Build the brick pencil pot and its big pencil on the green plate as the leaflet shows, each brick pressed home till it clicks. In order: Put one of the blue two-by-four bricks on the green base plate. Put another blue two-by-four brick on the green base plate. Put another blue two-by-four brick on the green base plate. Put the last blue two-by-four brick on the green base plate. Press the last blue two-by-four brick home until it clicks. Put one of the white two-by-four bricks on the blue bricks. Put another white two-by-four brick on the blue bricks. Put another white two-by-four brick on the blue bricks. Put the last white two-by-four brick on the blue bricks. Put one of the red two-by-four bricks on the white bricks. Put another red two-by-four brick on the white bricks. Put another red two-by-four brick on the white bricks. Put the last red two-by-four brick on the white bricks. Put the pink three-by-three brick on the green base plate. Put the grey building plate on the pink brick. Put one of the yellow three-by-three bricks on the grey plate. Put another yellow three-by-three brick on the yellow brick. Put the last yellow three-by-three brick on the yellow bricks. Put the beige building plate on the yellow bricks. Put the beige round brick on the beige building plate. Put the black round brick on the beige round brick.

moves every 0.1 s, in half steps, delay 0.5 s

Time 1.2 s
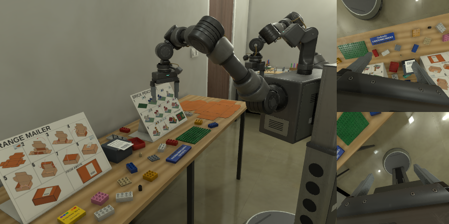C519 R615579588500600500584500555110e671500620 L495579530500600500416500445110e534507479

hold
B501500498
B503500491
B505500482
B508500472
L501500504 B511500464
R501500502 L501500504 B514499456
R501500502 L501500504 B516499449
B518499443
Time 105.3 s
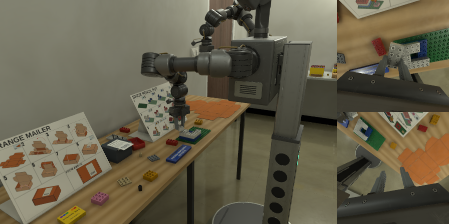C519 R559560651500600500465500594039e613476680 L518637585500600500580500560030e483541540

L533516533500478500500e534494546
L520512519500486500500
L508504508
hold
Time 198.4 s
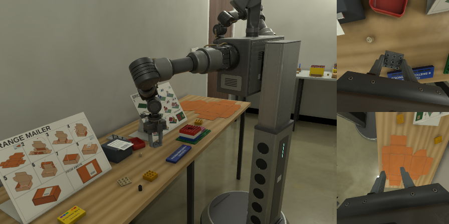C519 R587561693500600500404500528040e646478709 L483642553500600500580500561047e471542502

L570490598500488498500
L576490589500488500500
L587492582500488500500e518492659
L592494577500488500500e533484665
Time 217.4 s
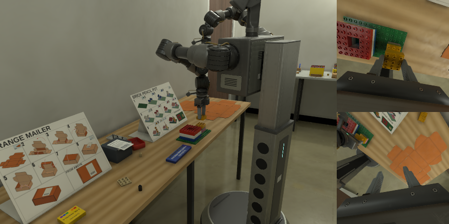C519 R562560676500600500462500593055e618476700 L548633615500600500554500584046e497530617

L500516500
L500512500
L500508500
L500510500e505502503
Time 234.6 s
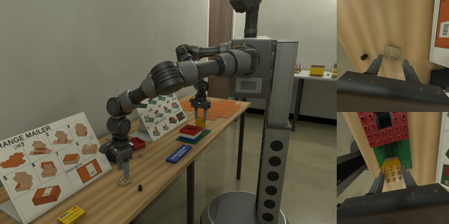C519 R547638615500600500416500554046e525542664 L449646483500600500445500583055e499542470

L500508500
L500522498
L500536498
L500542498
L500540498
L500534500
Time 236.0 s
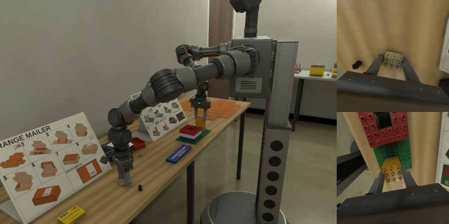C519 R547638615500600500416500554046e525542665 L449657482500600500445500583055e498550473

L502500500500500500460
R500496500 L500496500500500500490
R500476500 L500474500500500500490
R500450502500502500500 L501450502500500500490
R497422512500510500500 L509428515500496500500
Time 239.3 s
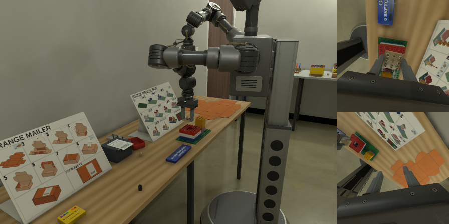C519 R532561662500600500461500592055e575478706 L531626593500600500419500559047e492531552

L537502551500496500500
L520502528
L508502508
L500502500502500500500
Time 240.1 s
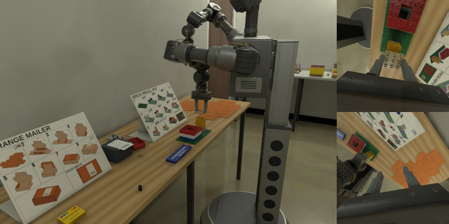C519 R532561662500600500461500592055e575478706 L548625617500600500415500553047e508530579

L495540486
L495542488
L497528495
L500516500
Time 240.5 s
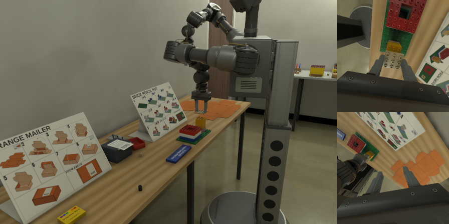C519 R532561662500600500461500592055e575478706 L548625617500600500415500553047e508530579

L502510500
L500508500
L500508500
hold
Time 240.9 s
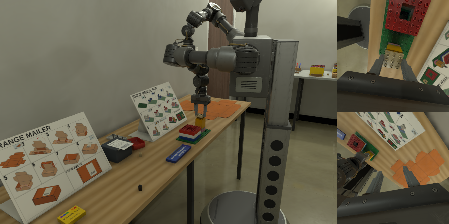C519 R531561662500600500461500592055e575478706 L547632615500600500415500553047e507535578

hold
hold
L498514500
L499522498
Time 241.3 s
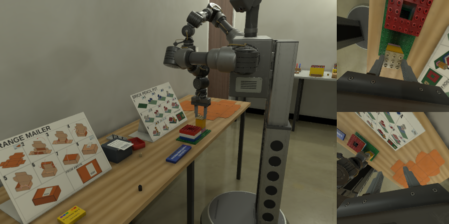C519 R532561662500600500461500592055e575478706 L547634615500600500416500554047e507537579

L499528498
L498532500
hold
L499526498
L499514498
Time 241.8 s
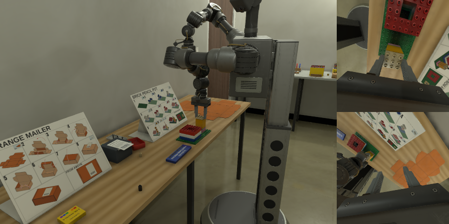C519 R532561662500600500461500592055e575478706 L547635615500600501416499553047e507537579

L499504498
L499500498
hold
hold
hold
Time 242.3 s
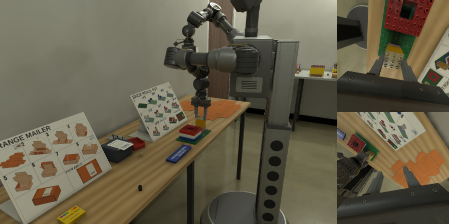C519 R532561662500600500461500592055e575478706 L547635615500600501416499553047e507538579

hold
L500500500498500500510
L500500500498500500509
hold
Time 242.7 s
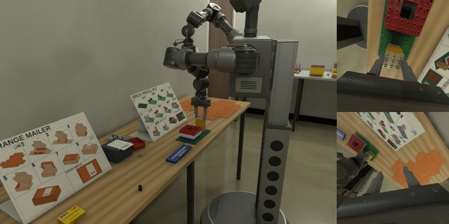C519 R532561662500600500461500592055e575478706 L547635615500600501415500553047e507538578

hold
L502488500
L502464500
L490448491500504500500
L469448474500506500500e474448465
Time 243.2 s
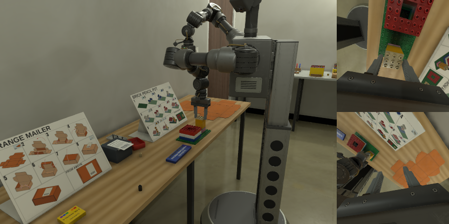C519 R532561662500600500461500592055e575478706 L547635615500600500415500553056e507538578

L448466452500510500500
L428490434500512500500
L416510425500512500500
L410516422500512500500
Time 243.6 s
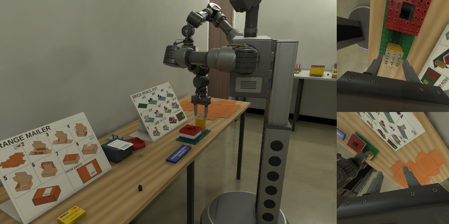C519 R532561662500600500461500592055e575478706 L546628614500600500416500555056e506533578

L413518420500512500500
L416520423500510500500e463498402
L416520423500510500500e470502400
L412520422500512500500e475502397
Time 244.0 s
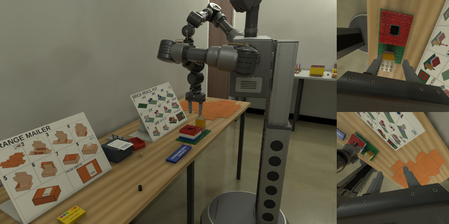C519 R532561662500600500461500592055e575478706 L531626601500600500421500561056e497528563

L414520423500512500500
L414520425500512500500
L414522423498512500500
L414522425500512502500
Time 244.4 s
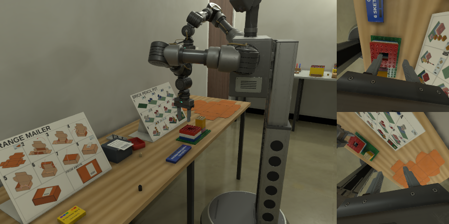C519 R532561662500600500461500592055e575478706 L516629587500600500425500566056e489529542

L414522425500512502500e500502426
L414522425500512500500e503508431
L414522425500512500500e505522429
L414526423500510500500
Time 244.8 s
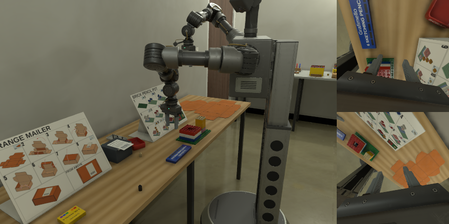C519 R532561662500600500461500592055e575478706 L498634572501600500431500573056e486530522

L418526426500510502500
L421524430500510502500
L433526440500510502500
L450522454500508500500
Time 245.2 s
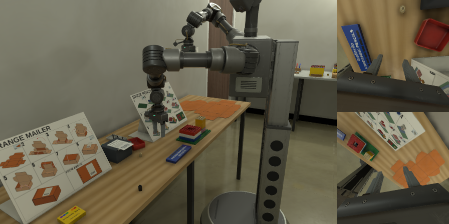C519 R532561662500600500461500592055e575478706 L478639554501600500438500579056e486533507

L468516471
L486508488500502502500
hold
hold
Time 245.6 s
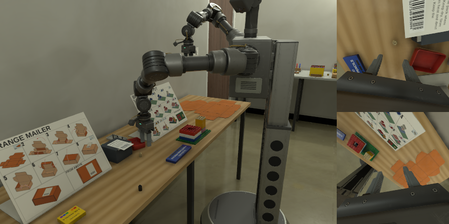C519 R532561662500600500461500592055e575478705 L464644542500600500443500582056e487536499

L500498500
hold
hold
L500512502500500500468
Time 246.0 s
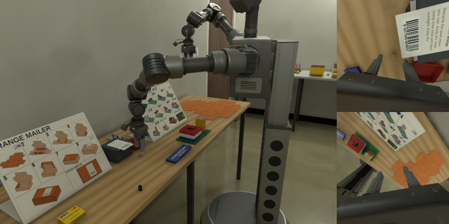C519 R532561662500600500461500592055e575478705 L460646539500600500445500584056e487538499

L500524502
L500532502
L498532501
L500532500
L500530500
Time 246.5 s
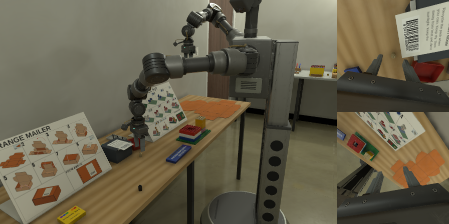C519 R532561662500600500461500592055e575478705 L460646539500600500445500583056e487538499

L502520500
hold
hold
hold
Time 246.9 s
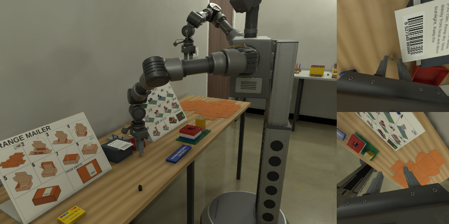C519 R532561662500600500461500592055e575478705 L460653539500600500445500584024e487543501

L500500500500500500476
hold
hold
hold
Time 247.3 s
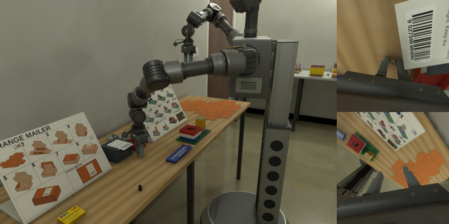C519 R532561662500600500461500592055e575478705 L460655539500600500445500584024e487545501

hold
hold
L502486499
L500462498
L505438505
